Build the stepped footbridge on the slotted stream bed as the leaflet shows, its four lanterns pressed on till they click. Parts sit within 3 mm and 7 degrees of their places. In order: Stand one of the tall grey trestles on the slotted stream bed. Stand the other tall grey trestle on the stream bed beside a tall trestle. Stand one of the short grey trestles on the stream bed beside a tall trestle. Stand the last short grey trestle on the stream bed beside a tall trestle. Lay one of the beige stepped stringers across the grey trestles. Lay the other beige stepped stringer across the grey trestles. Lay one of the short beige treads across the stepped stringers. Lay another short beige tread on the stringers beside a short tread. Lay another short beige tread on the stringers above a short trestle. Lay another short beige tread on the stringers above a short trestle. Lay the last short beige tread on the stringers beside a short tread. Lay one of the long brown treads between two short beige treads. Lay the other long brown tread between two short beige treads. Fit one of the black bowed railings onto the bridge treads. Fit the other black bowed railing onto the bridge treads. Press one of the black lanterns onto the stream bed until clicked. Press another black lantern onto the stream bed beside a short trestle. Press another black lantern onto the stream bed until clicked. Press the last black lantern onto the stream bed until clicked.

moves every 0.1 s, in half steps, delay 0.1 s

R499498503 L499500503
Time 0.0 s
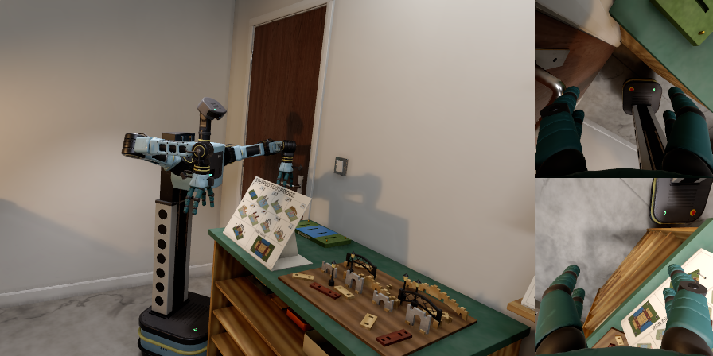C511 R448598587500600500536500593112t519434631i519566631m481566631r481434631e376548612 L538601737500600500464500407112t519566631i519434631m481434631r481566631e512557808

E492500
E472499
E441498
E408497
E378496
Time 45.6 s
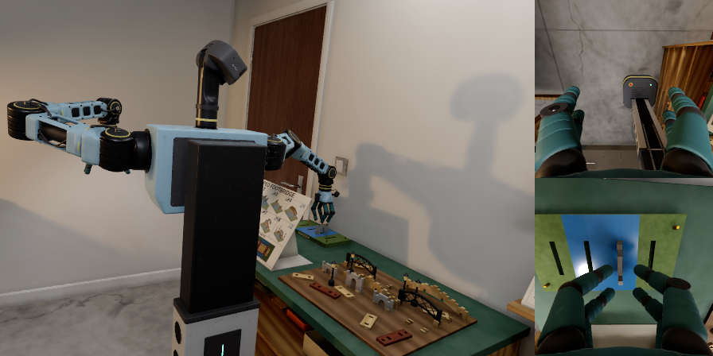C511 R582618652500600497556497417051t519465632i519533632m481533632r481467632e528529610 L367566569500600500586500551112t519566631i519434631m481434631r481566631e343523497

R534482372493500510500t500486499m500516499r500484499
R537482365493500510500i500507499
R538480363492502511500
R539480361492502511500
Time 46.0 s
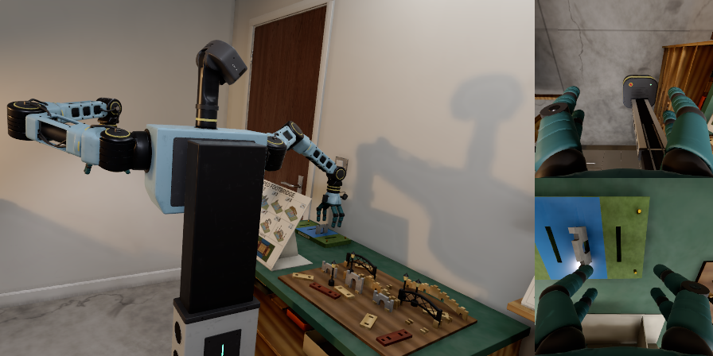C511 R587616634496600495556498417080t519451631i519548631m481548631r481452631e531520608 L367566569500600500586500551112t519566631i519434631m481434631r481566631e343523497

R539480361492502511500
R539482361494500513500
R539482361494500513500
R539482361492500511500
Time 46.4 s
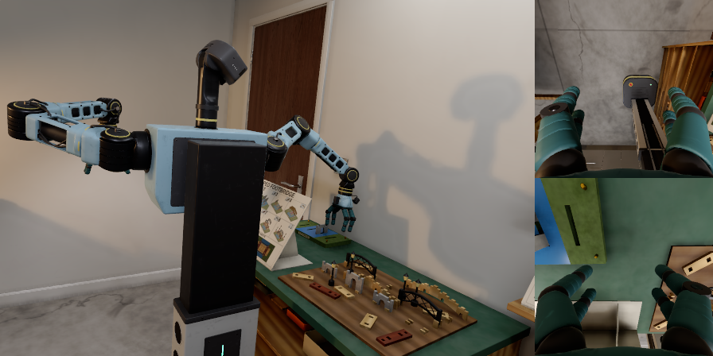C511 R593613612489599491555499417081t519451631i519549631m481549631r481451631e538516604 L367566569500600500586500551112t519566631i519434631m481434631r481566631e343523497

R539482361492500511500
R538482363492500511500
R538482363492500511500
R538482363492500511500
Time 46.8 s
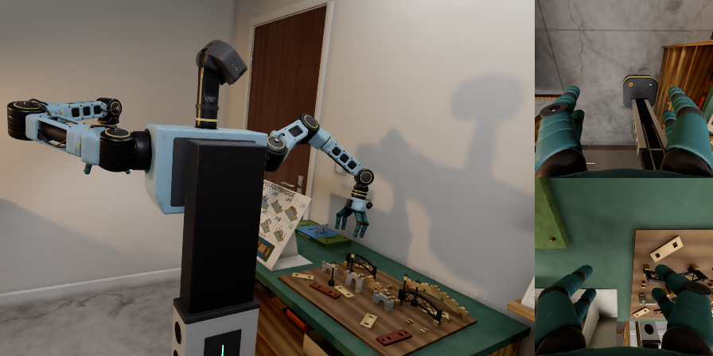C511 R600610590483598488555499417081t519451631i519549631m481549631r481451631e546515599 L367566569500600500586500551112t519566631i519434631m481434631r481566631e343523497

R538482363492500511500
R540482364492500511500
R536486369493500510500
R535490378493500510500
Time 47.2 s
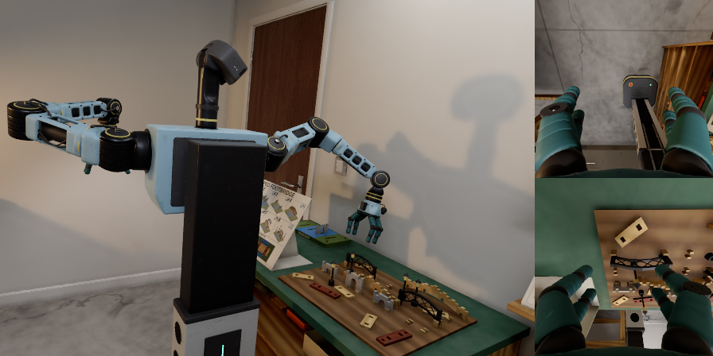C511 R606607568476596484555500417081t519451631i519549631m481549631r481451631e555519594 L367566569500600500586500551112t519566631i519434631m481434631r481566631e343523497

R528504398
R522518420495500507500
R511526449
R505524472
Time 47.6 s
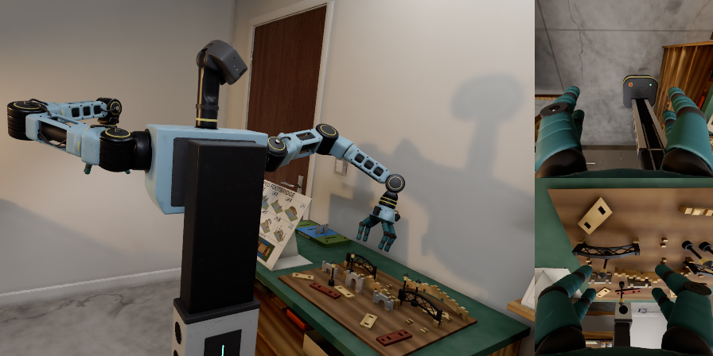C511 R610608552472594481555500417081t519451631i519549631m481549631r481451631e563525588 L367566569500600500586500551112t519566631i519434631m481434631r481566631e343523497

R503516490
R500508493
hold
R500500497
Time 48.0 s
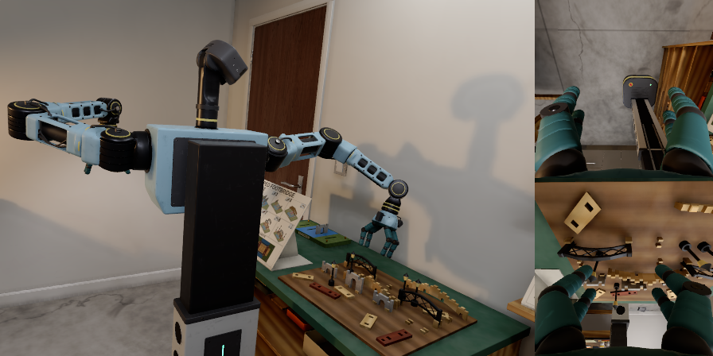C511 R611611550471594481555500417081t519451631i519549631m481549631r481451631e564526587 L367566569500600500586500551112t519566631i519434631m481434631r481566631e343523497

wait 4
R500500497
R500500497
hold
hold
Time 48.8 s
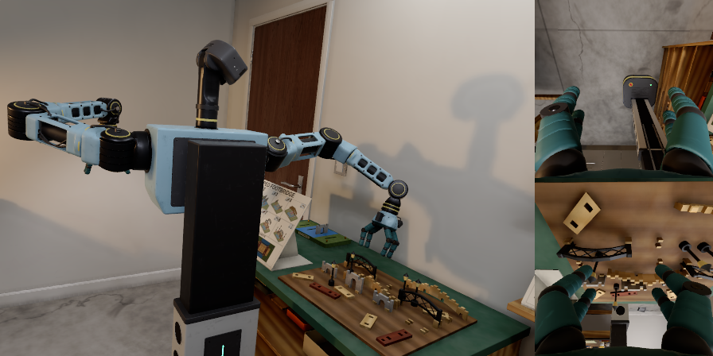C511 R611611550471594481555500417081t519451631i519549631m481549631r481451631e564526587 L367566569500600500586500551112t519566631i519434631m481434631r481566631e343523497

B500501500
B498509500
B494523500
B489538501
B486549501
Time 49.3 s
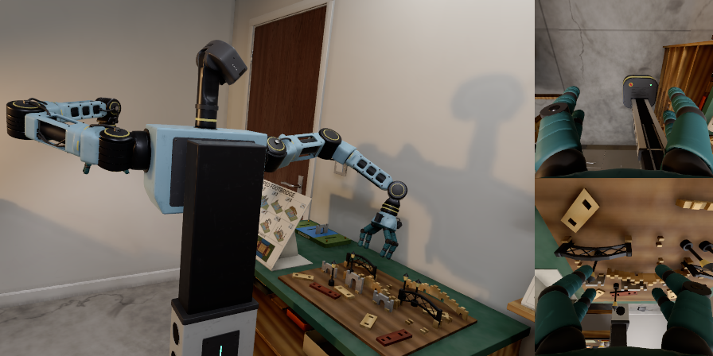C511 R608612547471594480555500417081t519451631i519549631m481549631r481451631e558525581 L364566566499600499586501551112t519566631i519434631m481434631r481566631e337523490

B485553501
B486550500
B489540500
B494525500
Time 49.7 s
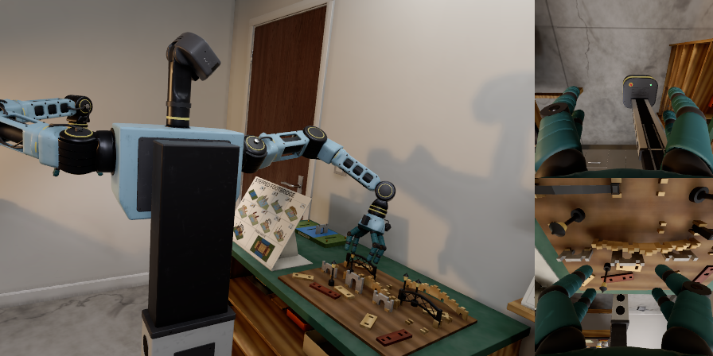C511 R591610530472594481556500417081t519451631i519549631m481549631r481451631e543526566 L347566547500600500586499551112t519566631i519434631m481434631r481566631e323523476

hold
hold
hold
hold
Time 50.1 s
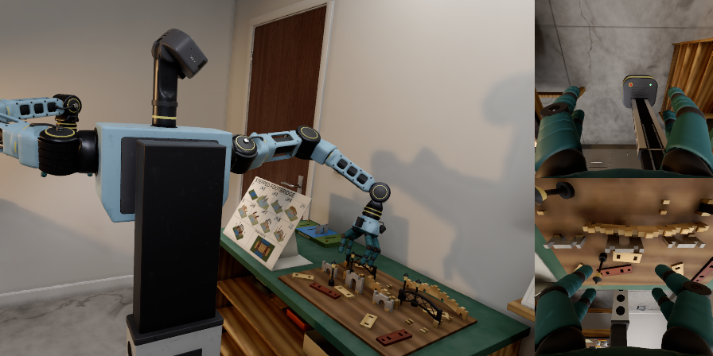C511 R589612528471594481556500417081t519451631i519549631m481549631r481451631e541526565 L345566546500600500586500551112t519566631i519434631m481434631r481566631e321523474

hold
hold
hold
hold
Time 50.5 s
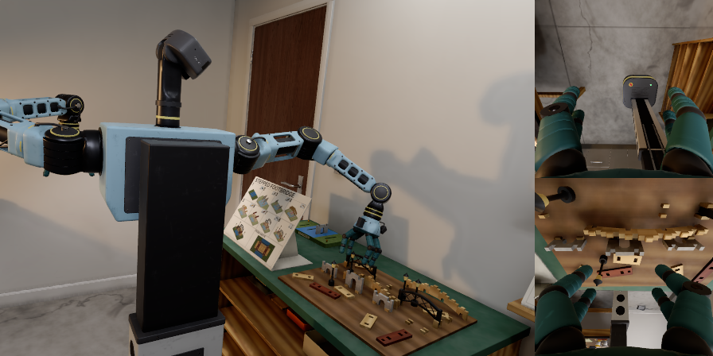C511 R589611528472594481556500417081t519451631i519549631m481549631r481451631e541526565 L345566545500600500586500551112t519566631i519434631m481434631r481566631e321523474

hold
hold
hold
hold
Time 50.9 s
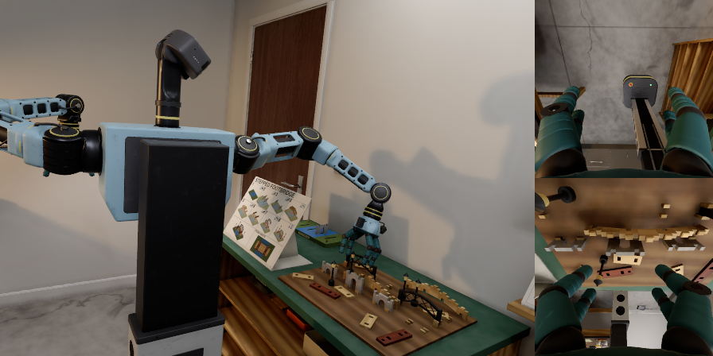C511 R589612528471594481556500417081t519451631i519549631m481549631r481451631e541526565 L345566546500600500586500551112t519566631i519434631m481434631r481566631e321523474

hold
hold
hold
hold
